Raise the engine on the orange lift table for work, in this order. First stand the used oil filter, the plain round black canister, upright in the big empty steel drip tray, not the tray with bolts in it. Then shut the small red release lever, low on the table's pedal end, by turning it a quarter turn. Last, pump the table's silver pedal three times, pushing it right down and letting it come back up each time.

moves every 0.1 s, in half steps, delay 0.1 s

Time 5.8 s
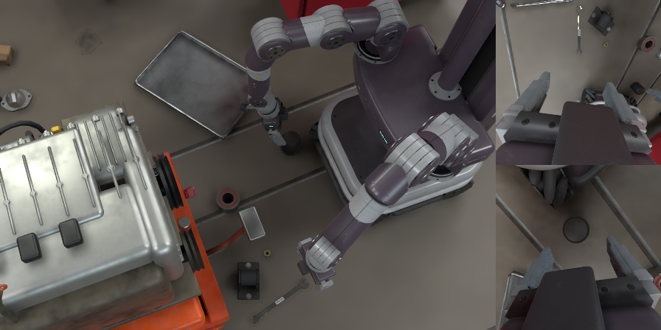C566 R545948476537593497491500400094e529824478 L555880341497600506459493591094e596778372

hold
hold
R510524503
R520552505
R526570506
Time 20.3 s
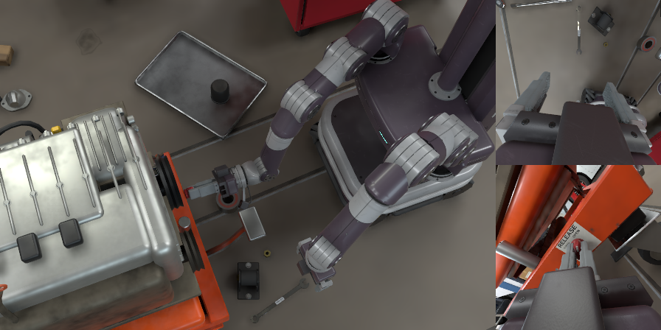C566 R472906403406500466472557578011e549843443 L555880341497600506459493591094e596778372

R503492495589500532500
R503492495596502536500
R503492495600502538500
R503492495600500538500
R504492493596500536500
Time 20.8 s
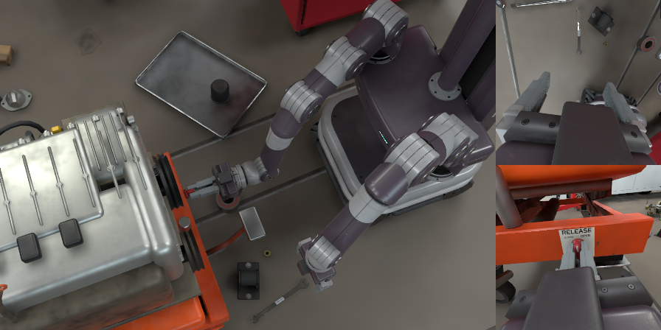C566 R472906404406500466467479592011e549843443 L555880341497600506459493591094e596778372

R504492493583502531500
R504492493564502524500
R504492491536500513500
hold
hold
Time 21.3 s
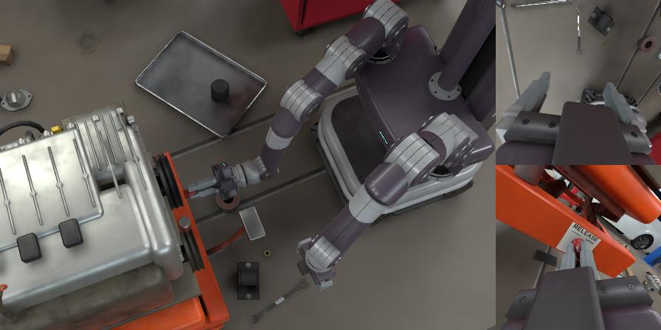C566 R472906404406501466476428565011e549842443 L555880341497600506459493591094e596778372

R504492491501500503518
hold
R503494495501500503500
hold
R501498503 L501498503
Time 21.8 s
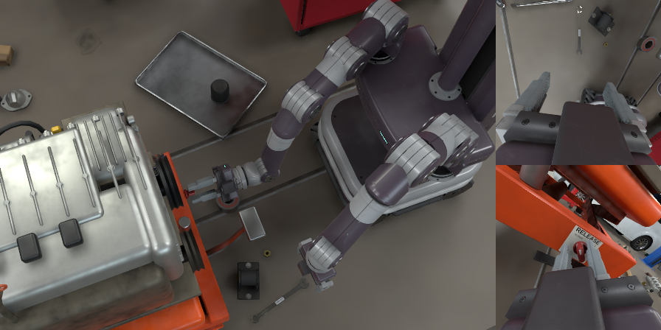C566 R473906402406500466477427565029e550842442 L555880341497600506459493591094e596778372

L499498502
L500498500
hold
hold
L501496503
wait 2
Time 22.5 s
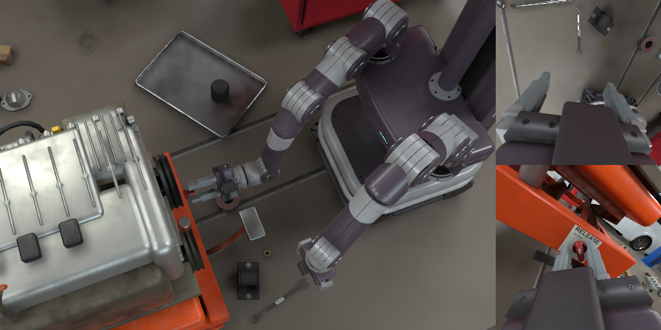C566 R473906403406500466477427565029e550842442 L555880341497600506459493591094e596778372

hold
hold
R530496510
R557494519499500497471
R558480517497504488500
R542464509494510477500
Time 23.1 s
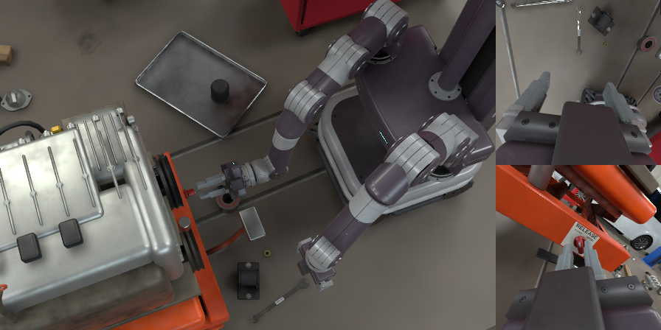C566 R482904405406504467474429565000e552836439 L555880341497600506459493591094e596778372

R529452501493512470500
R520448496493514468500
R516446495493514465500
R518446491491514464500
R522448482491514464500
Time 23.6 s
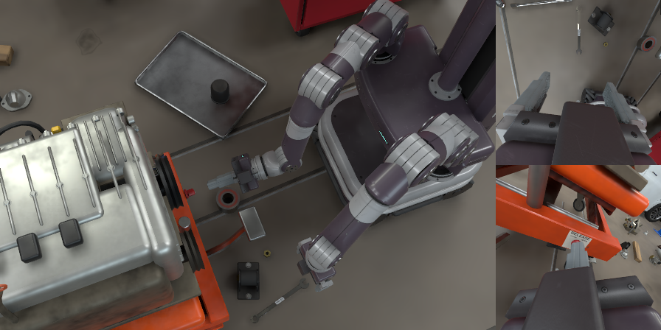C566 R487891404407529477464443574000e559810438 L555880341497600506459493591094e596778372

R530450470492512467500
R538458459490512466500
R542464451488512465500
R545468449488510465500
R548470452488510465500
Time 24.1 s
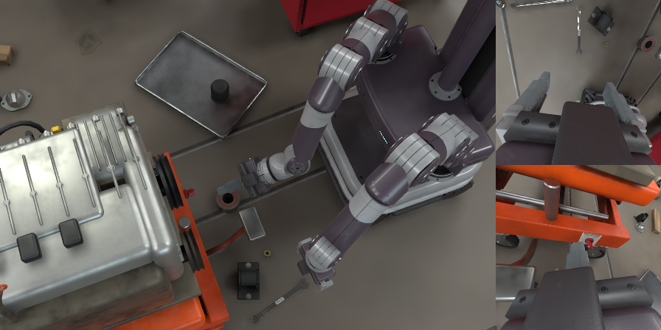C566 R495882394416552482458460582000e567796438 L555880341497600506459493591094e596778372

R548474452485508466500
R550480453485508466500
R551486454485506466500
R553488455485506466500
R552496457485506468500
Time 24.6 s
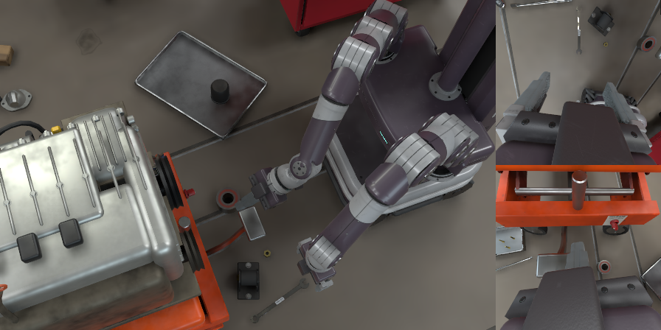C566 R510876380436574479456487589000e574789439 L555880341497600506459493591094e596778372

R548508461485506471500
R531526477490504480500
R514538494
R504530500
hold
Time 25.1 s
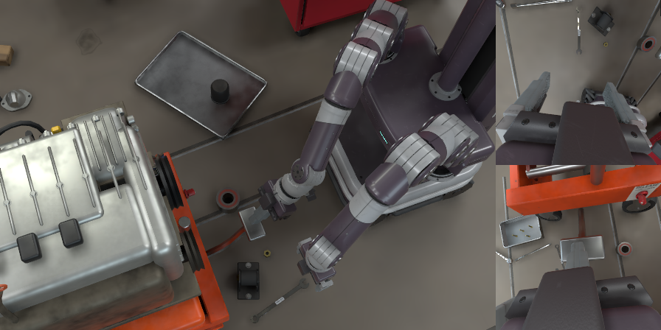C566 R517882374446581476458499591000e575791437 L555880341497600506459493591094e596778372

hold
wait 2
R499498502
R498498504
hold
hold
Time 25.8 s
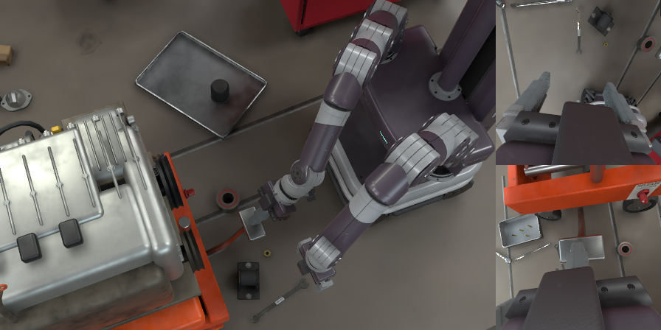C566 R517883374446581476458499591000e574792437 L555880341497600506459493591094e596778372

hold
R511522505499498497500
R522548509500498496500
R538570514504496493500
R547592518507494490500 L500500500
R543606517505494489500
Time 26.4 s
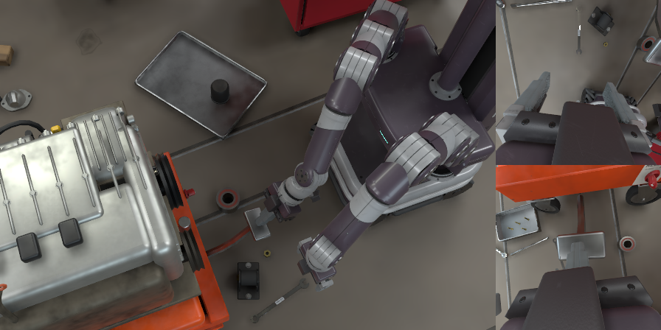C566 R523892376450583475456500590000e575794435 L555880341497600506459493591094e596778372

R535606515505496489500
R523588511504496491500
R514564507504498493500
R506536505
R503522504
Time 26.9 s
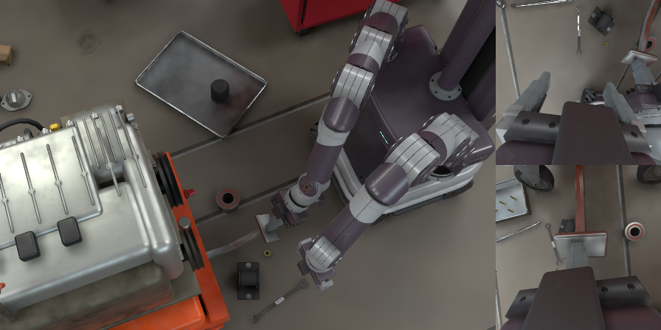C566 R529910379456587477453500588000e574804430 L555880341497600506459493591094e596778372

hold
hold
R497494501500500500500
R489470499498500504500
R478442494497502505500
R467426490496504507500
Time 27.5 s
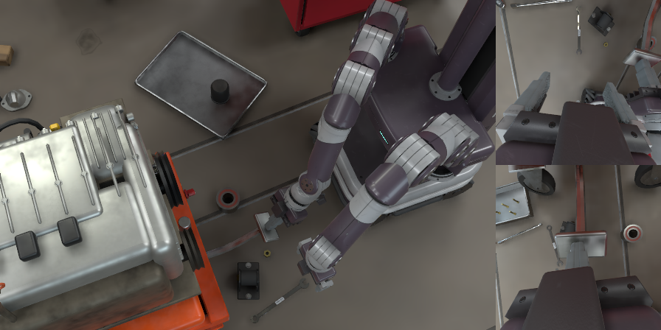C566 R528903378454585476454499589000e575799432 L555880341497600506459493591094e596778372

R453420486493506510500
R448424483493506510500
R455434487496506509500
R469454491
R494494499
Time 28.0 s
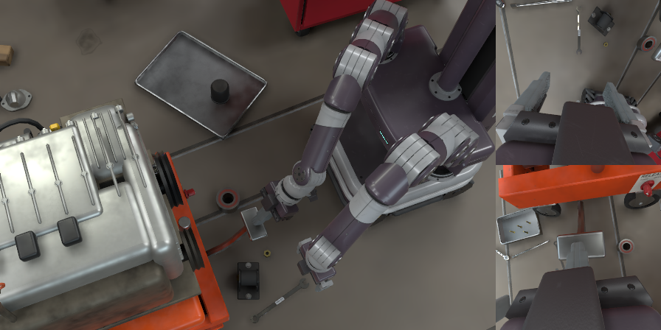C566 R518884374447581475457500590000e574792436 L555880341497600506459493591094e596778372

R516536508501498498500
R536568513503496495500
R545592518504494491500
R543606517506494487500
R535608515506496487500
